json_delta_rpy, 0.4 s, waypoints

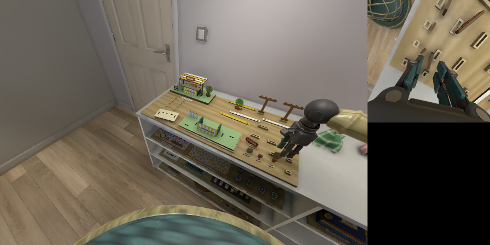R 571 -398 92, 0 0 -100, 99 -12 0, 34. Base. Head 9 44. Camera 132 11 629, 71 11 -69, 15 -99 0

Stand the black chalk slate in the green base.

{"arm": {"position": {"x": 1.0, "y": -0.4, "z": -11.3}, "rotation": {"roll": -0.2, "pitch": -0.1, "yaw": 0.5}, "grip": 0.12}, "head": {"pan": 0.1, "tilt": 0.0}}
